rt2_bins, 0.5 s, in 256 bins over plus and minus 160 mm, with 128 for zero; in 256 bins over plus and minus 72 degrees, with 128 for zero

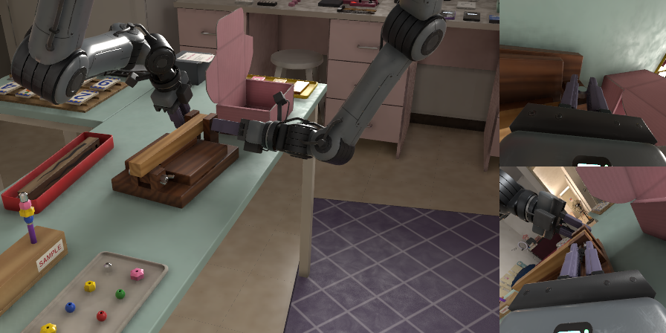R 403 43 85, 65 76 0, 67 -58 -46, 15. L 470 120 81, 32 -27 -91, 68 -59 42, 21. Base. Camera -801 286 624, 86 -22 -47, -26 -97 -1

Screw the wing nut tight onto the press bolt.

0 128 128 128 170 172 137 255 128 128 128 128 128 128 255 128 128 128
